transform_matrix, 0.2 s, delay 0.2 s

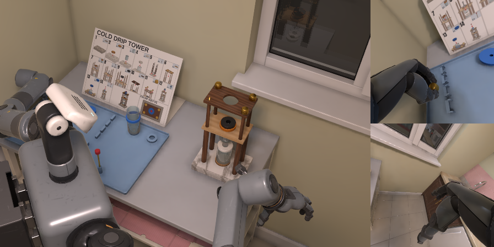R 542 -224 1217, 0 0 -100, 100 0 0, 96, tips 17 -13 122, 29 106 123, 6 107 125, -18 107 121. L 125 845 841, 0 0 -100, -54 -84 0, 16, tips 16 -30 124, 25 -64 125, 6 -63 124, -13 -41 58. Base. Camera -14 -780 2315, 30 62 -72, 91 -40 3
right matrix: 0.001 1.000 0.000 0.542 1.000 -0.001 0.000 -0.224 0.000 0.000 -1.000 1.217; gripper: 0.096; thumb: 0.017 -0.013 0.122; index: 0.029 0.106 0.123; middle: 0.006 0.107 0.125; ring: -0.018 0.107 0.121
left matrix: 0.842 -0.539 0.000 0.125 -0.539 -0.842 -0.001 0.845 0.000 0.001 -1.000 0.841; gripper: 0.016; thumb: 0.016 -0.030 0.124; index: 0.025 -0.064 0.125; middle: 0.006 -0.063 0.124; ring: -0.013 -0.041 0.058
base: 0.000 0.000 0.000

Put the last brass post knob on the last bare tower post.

left matrix: 0.842 -0.539 0.001 0.127 -0.539 -0.842 -0.002 0.842 0.002 0.001 -1.000 0.844; gripper: 0.001; thumb: 0.017 -0.042 0.120; index: 0.024 -0.056 0.123; middle: 0.006 -0.058 0.123; ring: -0.013 -0.041 0.057
